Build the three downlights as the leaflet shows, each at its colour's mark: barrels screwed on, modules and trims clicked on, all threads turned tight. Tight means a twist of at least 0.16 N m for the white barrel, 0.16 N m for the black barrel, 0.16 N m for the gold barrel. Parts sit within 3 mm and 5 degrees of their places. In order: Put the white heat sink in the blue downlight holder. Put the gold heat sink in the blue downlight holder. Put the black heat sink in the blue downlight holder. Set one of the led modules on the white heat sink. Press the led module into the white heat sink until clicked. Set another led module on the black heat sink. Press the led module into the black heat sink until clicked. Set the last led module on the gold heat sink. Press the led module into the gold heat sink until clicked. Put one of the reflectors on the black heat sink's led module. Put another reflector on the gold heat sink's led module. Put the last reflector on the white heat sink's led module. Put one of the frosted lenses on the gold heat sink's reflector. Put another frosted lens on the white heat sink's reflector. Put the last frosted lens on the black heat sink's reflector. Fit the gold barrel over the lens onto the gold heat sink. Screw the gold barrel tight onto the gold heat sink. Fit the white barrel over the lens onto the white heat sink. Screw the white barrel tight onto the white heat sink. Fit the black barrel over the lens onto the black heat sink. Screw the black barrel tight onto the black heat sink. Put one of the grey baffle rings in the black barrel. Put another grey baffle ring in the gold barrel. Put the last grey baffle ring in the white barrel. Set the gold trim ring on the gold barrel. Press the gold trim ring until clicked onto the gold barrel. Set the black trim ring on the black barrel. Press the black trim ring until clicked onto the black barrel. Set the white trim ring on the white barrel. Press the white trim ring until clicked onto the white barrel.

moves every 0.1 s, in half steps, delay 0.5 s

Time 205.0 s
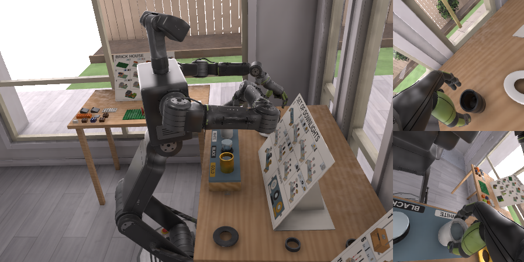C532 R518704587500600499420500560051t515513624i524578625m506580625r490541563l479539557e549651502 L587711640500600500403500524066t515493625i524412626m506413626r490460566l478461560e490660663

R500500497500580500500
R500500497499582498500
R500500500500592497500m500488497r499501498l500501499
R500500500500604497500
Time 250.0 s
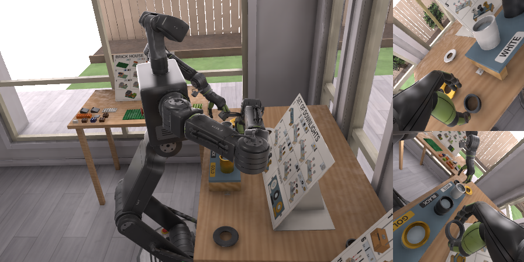C532 R527690540500600499484501599042t515517624i524575625m506575625r489542556l478542551e532640442 L510721631500600500407500538058t516490625i524417625m506416625r490459566l479461559e432635678

R496508501
hold
hold
hold
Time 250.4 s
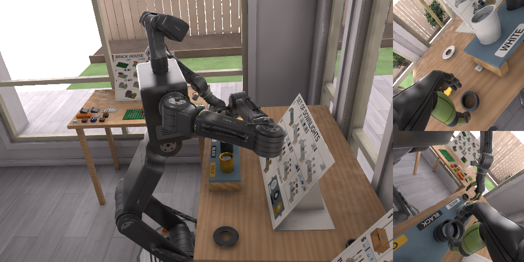C532 R516694555500600499471501596042t515517624i524575625m506575625r489542556l478542551e543643459 L510723632500600499407500537058t516490625i524417625m506416625r490459566l479461559e433636678

hold
R497498497
R498498494 L499496496
hold
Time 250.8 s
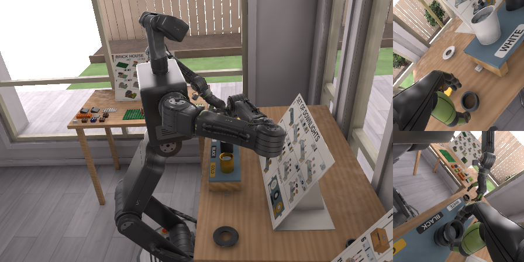C532 R516695555500600500471500596042t515517624i524575625m506575625r489542556l478542551e543644460 L510723632500600500407500537058t516490625i524417625m506416625r490459566l479461559e433636678

hold
hold
R497500497
R502502499497500508500
R506504498493500519500
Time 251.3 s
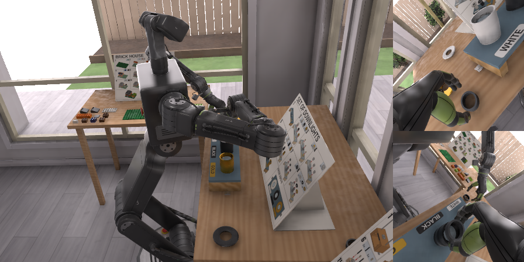C532 R516695555500600500471500596042t515517624i524575625m506575625r489542556l478542551e543644459 L510723631500600500407500537058t516490625i524417625m506416625r490459566l479461559e433636678

R504506499496500517500
R502508499
R499508498 L499498496
R497508497
R502504499
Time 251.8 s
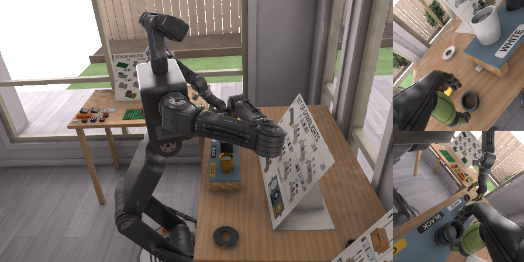C532 R516696555496600498471500596042t515517624i524575625m506575625r489542556l478542551e543644460 L510723631500600500407500537058t516490625i524417625m506416625r490459566l479461559e433636678

R506502500
R502502499502500493500
R496502495504500486500
R493502495504500486500
